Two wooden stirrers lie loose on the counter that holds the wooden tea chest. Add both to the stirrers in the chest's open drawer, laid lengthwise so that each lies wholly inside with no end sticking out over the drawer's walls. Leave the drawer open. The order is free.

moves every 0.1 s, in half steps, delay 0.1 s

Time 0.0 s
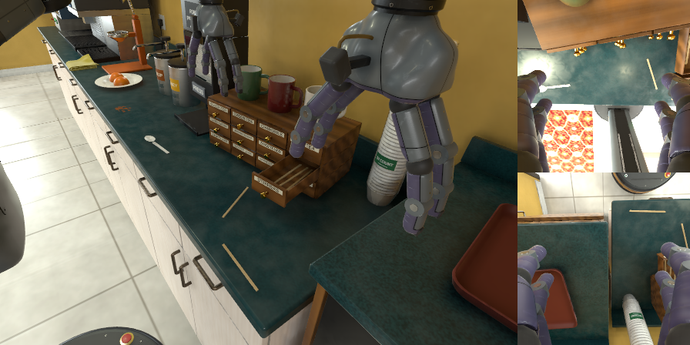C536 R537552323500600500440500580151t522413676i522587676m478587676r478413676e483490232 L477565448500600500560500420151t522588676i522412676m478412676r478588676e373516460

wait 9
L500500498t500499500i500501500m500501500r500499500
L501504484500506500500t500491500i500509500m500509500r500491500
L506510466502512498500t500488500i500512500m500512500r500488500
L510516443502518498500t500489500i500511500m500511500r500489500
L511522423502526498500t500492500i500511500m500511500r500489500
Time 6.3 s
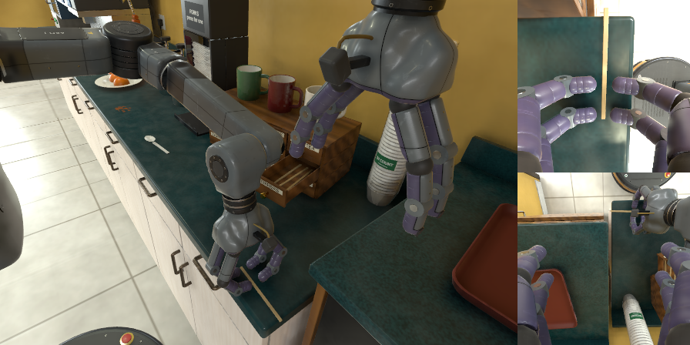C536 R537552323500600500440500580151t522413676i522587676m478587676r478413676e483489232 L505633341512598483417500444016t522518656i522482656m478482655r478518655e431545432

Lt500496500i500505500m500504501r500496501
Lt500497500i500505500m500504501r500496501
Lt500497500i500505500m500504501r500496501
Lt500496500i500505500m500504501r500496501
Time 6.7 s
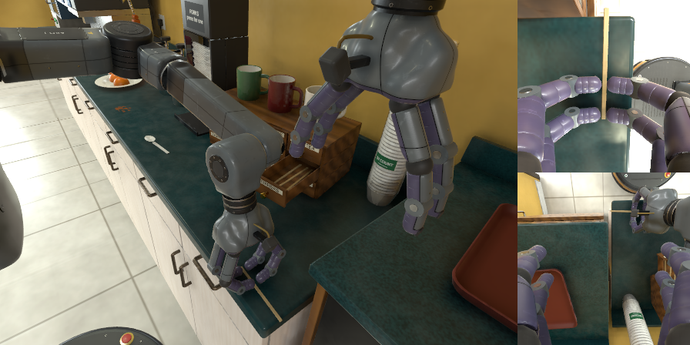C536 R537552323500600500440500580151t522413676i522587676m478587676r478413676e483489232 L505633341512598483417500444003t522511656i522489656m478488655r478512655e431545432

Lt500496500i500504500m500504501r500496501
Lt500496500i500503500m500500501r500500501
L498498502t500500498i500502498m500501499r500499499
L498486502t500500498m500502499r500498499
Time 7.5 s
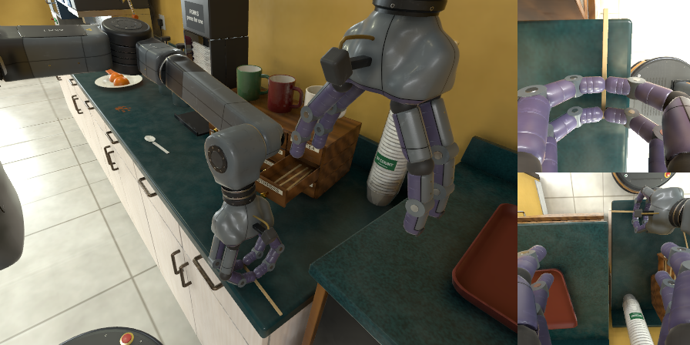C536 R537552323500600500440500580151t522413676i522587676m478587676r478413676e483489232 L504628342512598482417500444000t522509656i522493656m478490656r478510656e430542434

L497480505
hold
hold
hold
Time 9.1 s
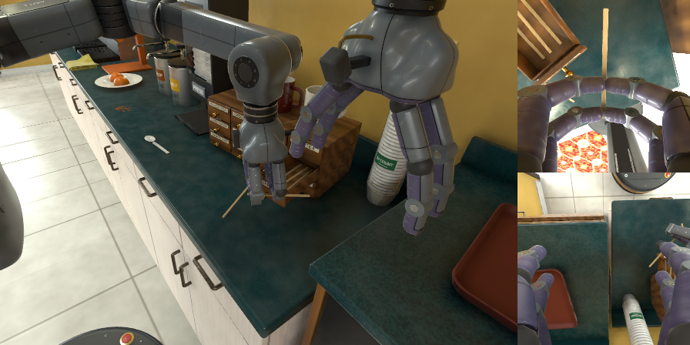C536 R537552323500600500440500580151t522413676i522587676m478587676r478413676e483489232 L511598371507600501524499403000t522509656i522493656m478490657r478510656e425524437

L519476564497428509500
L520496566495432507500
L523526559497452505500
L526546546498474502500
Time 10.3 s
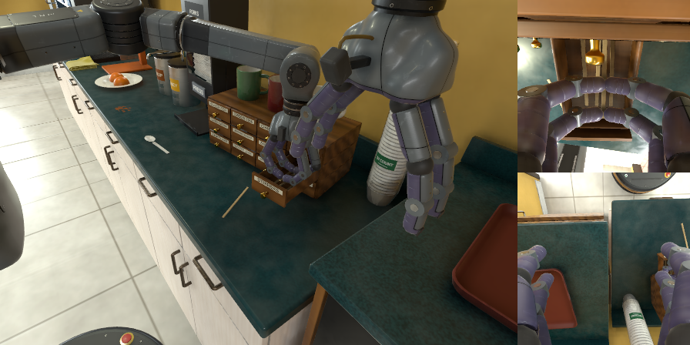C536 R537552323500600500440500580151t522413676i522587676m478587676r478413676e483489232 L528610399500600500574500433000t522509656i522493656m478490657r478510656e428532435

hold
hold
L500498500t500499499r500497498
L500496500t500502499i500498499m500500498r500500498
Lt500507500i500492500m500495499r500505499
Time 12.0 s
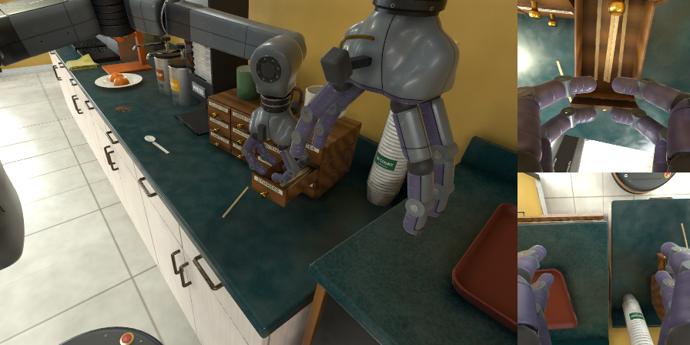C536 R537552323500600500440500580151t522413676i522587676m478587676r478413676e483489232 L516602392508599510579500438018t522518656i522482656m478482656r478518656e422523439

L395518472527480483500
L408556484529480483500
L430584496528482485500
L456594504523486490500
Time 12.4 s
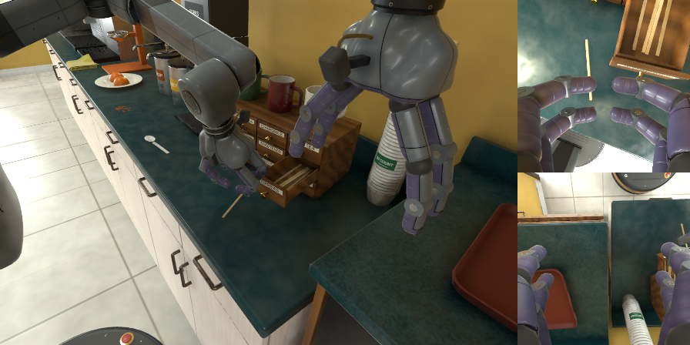C536 R537552323500600500440500580151t522413676i522587676m478587676r478413676e483489232 L495609388519593532587499450017t522518656i522482656m478482656r478518656e415514442

L475586508517488493500
L487566506513492496500e534514474
L492540503508496497500
L496514501504498499500
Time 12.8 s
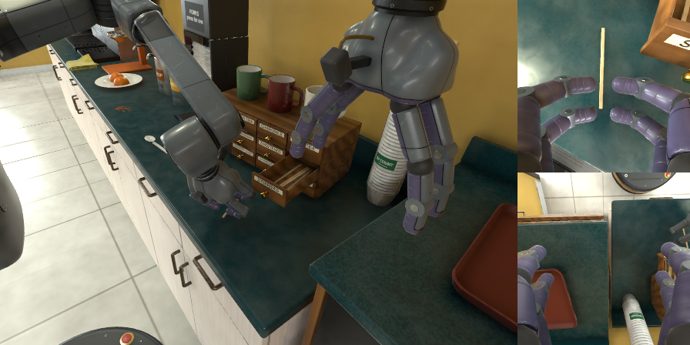C536 R537552323500600500440500580151t522413676i522587676m478587676r478413676e483489232 L490625390521587544590500457017t522518656i522482656m478482656r478518656e422517437

hold
L500500500500500500500
hold
L498506502
L499514508500502500500
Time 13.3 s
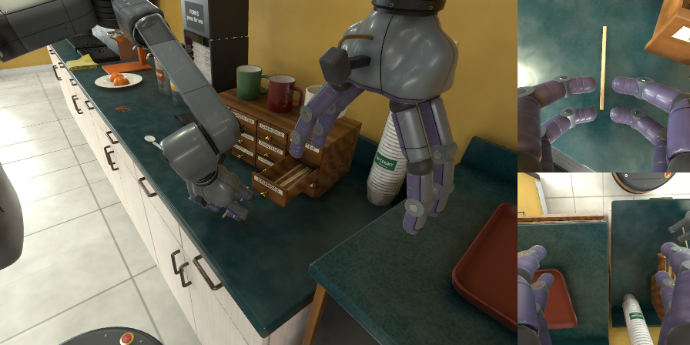C536 R537552323500600500441500580151t522413676i522587676m478587676r478413676e483489232 L490626390521587545591500458017t522518656i522482656m478482656r478518656e424517436

L502522510
L502522510500502500500
L501516508
hold
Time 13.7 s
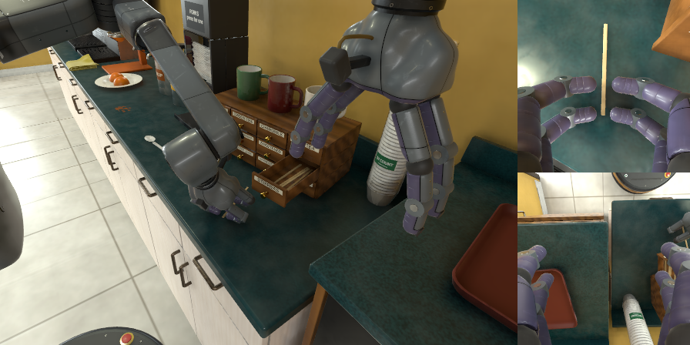C536 R537552323500600500441500580151t522413676i522587676m478587676r478413676e483489232 L490630392522587545590500457017t522518656i522482656m478482656r478518655e424519437

L500506502
Lr500501501
Lm500499501
Lt500495500i500505500m500504501r500496501
hold
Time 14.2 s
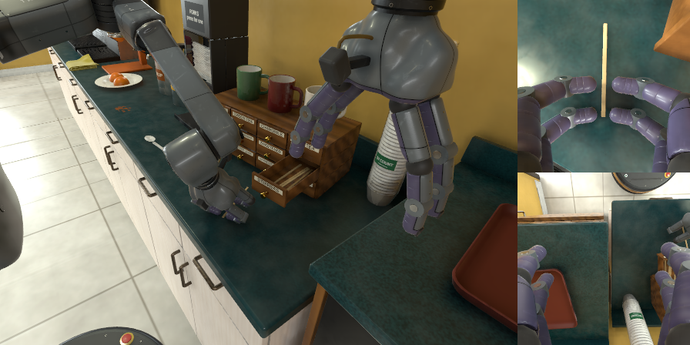C536 R537552323500600500440500580151t522413676i522587676m478587676r478413676e483489232 L490631392522587545590500457017t522518656i522482656m478482655r478518655e423519437

Lt500495500i500505500m500504501r500496501
Lt500496500i500505500m500504501r500496501
Lt500497500i500505500m500504501r500496501
Lt500497500i500505500m500504501r500496501
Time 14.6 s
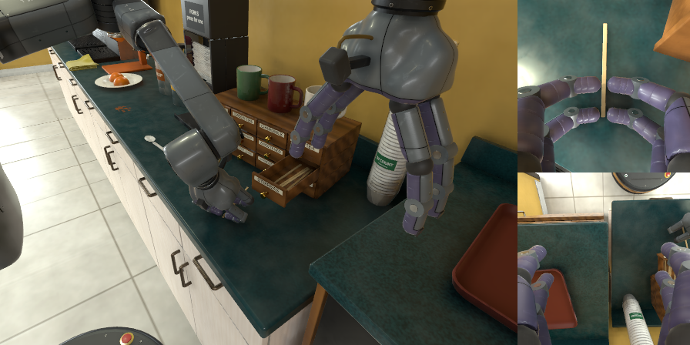C536 R537552323500600500440500580151t522413676i522587676m478587676r478413676e483489232 L490631392522587545590500457004t522512656i522488656m478487655r478513655e423519437

Lt500496500i500505500m500504501r500496501
Lt500496500i500504500m500504501r500496501
L500502502t500499500i500501500m500500501r500500501
L500492502t500500498i500502498m500502499r500498499
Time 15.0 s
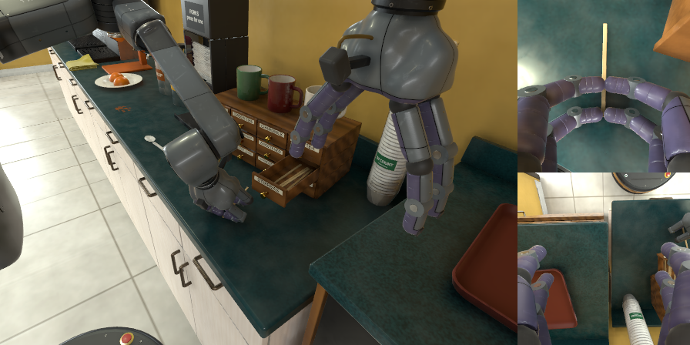C536 R537552323500600500440500580151t522413676i522587676m478587676r478413676e483489232 L490630392522587545590500457000t522509657i522492656m478490656r478510656e423519437

L498480498r500498498
L494468487t500498498i500504498m500504498r500496498
L488462478
L488460478
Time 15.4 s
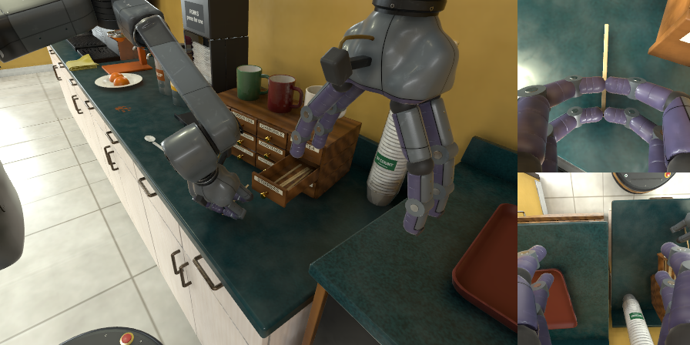C536 R537552323500600500440500580151t522413676i522587676m478587676r478413676e483489232 L490627391522587545590500457000t522509655i522493655m478490656r478510656e423517437

L493468483
L497486492
hold
hold
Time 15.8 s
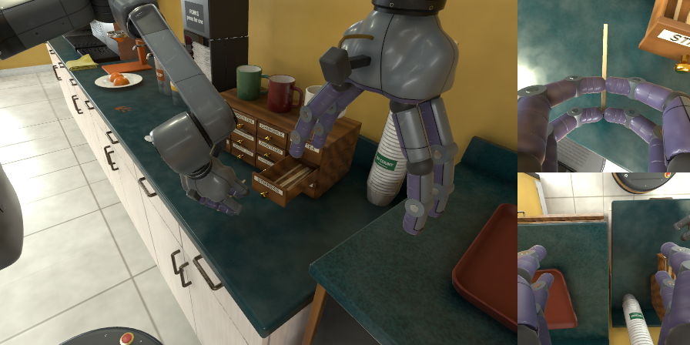C536 R537552323500600500441500580151t522413676i522587676m478587676r478413676e483489232 L488620387522587545590500457000t522509655i522493656m478490656r478510656e422514437

hold
L500480500
L500458500
L506430501498502500500i500502499
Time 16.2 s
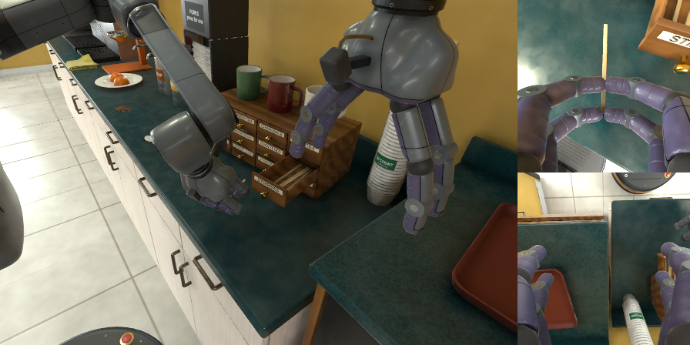C536 R537552323500600500440500580151t522413676i522587676m478587676r478413676e483489232 L488619387522587545590500457000t522509655i522493656m478490656r478510656e422514437

L516410501496506503500
L543400503489514506500
L570408504484522511500t500499499
L587436507480528514500
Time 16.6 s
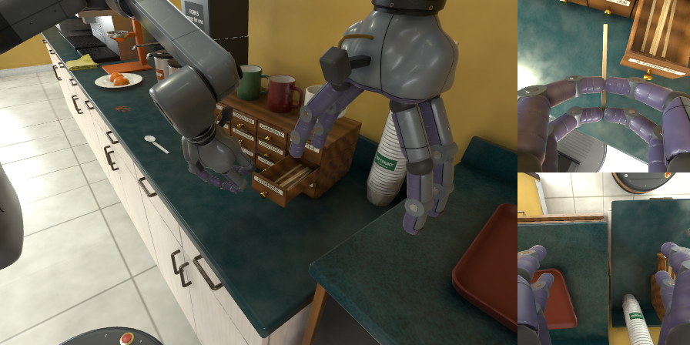C536 R537552323500600500440500580151t522413676i522587676m478587676r478413676e483489232 L493600387522589540587500451000t522509655i522493656m478490656r478510656e416508439

L591472510478530514500e511524502
L578512519484524511500
L557542524491514506500
L542548533
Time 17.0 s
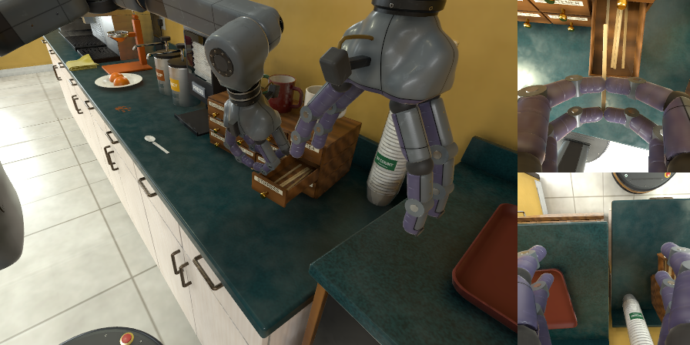C536 R537552323500600500440500580151t522413676i522587676m478587676r478413676e483489232 L512594390518596522575501434000t522509655i522493656m478490656r478510656e418514440

L540540540500502498500
L538534542
L536530540
L526528530
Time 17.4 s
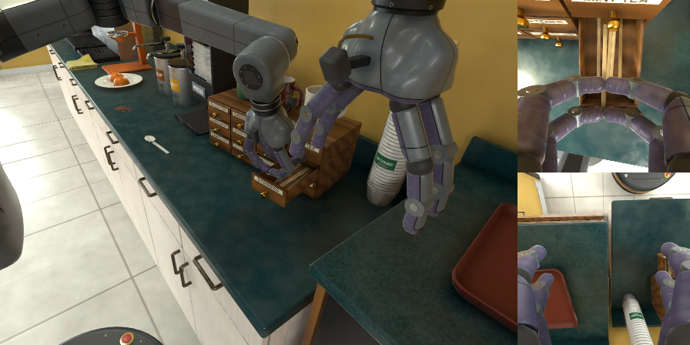C536 R537552323500600500440500580151t522413676i522587676m478587676r478413676e483489232 L520602397519596521574500433000t522509655i522493656m478490656r478510656e420519440

L515528518
L505518507
hold
hold
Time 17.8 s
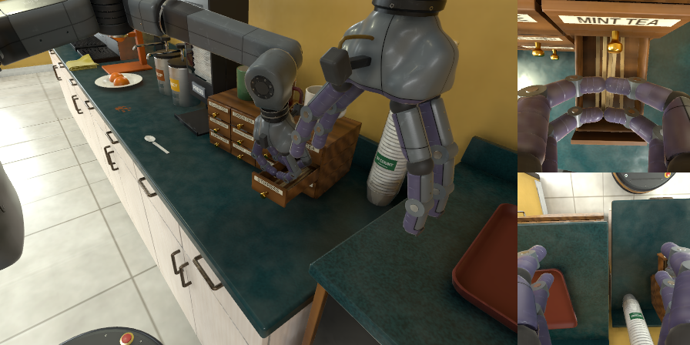C536 R537552323500600500441500580151t522413676i522587676m478587676r478413676e483489232 L524607402519596521574500433000t522509655i522493656m478490656r478510656e422522440

hold
L500498500
Lt500502500i500498500m500501499r500499499
L500496500t500507500i500492500m500495499r500505499
L500494500t500509501i500488501m500492500r500508500
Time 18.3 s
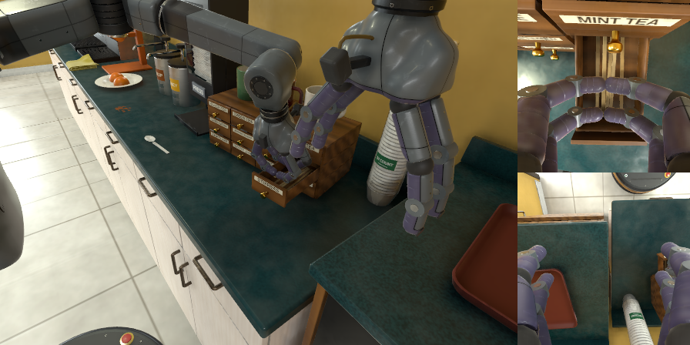C536 R537552323500600500441500580151t522413676i522587676m478587676r478413676e483489232 L524607402519596521574500433000t522510655i522493656m478490656r478510656e422522440

L500494500t500508500m500492500r500508500
L498492500t500504500i500494500
L495476497t500501500
L493454493
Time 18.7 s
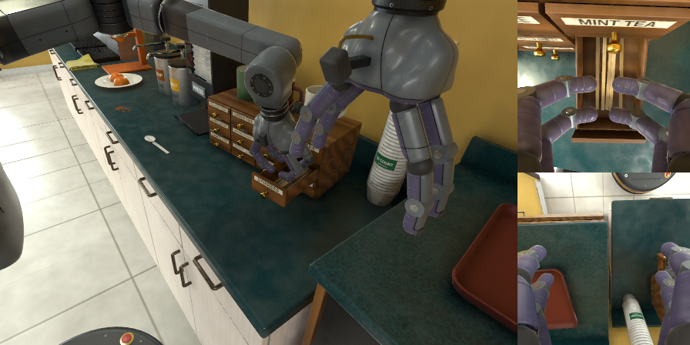C536 R537552323500600500440500580151t522413676i522587676m478587676r478413676e483489232 L524606402519596521574500433018t522519656i522482656m478482656r478517656e421521440

L482430481t500499500
L470416469
L462412458
L457418453e486454492
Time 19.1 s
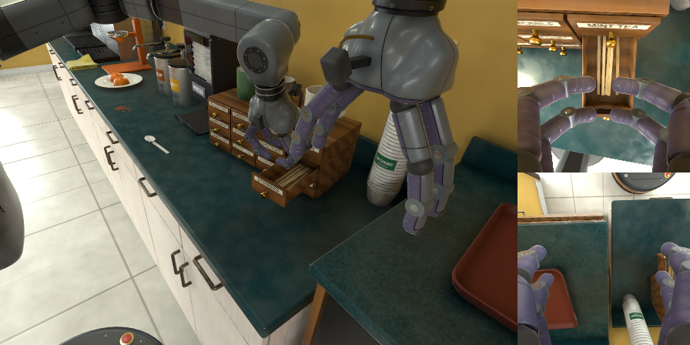C536 R537552323500600500440500580151t522413676i522587676m478587676r478413676e483489232 L519590397520596521574499433018t522519656i522481656m478482656r478518656e418513440

L462438460
L475460472
L488482488
L498494498
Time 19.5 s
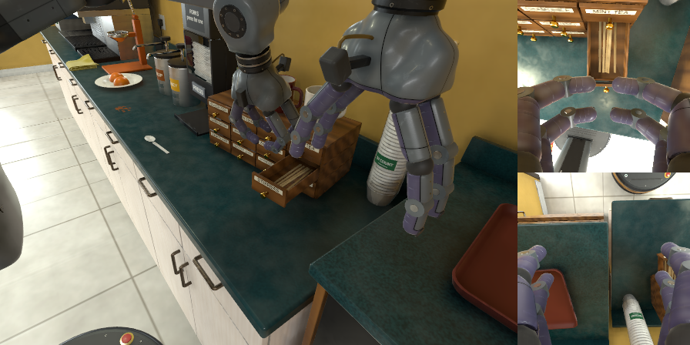C536 R537552323500600500441500580151t522413676i522587676m478587676r478413676e483489232 L513578389520596521574499433018t522518656i522481656m478482656r478518656e416508439

hold
hold
hold
hold
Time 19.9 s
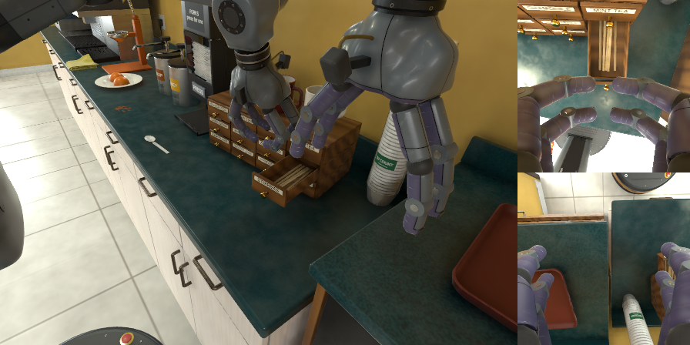C536 R537552323500600500440500580151t522413676i522587676m478587676r478413676e483489232 L512577389519596521574500433018t522518656i522481656m478482656r478518656e416507439

hold
L500500500
hold
hold
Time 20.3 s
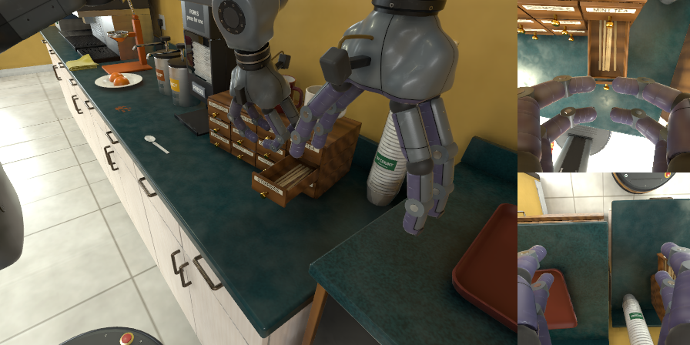C536 R537552323500600500440500580151t522413676i522587676m478587676r478413676e483489232 L512577389519596521574500433018t522518656i522481656m478482656r478518656e416507439

hold
hold
hold
hold
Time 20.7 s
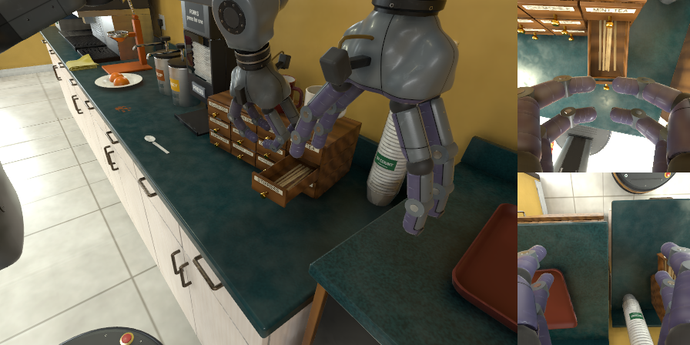C536 R537552323500600500440500580151t522413676i522587676m478587676r478413676e483489232 L512577389519596521574500433018t522518656i522481656m478482656r478518656e416507439

done
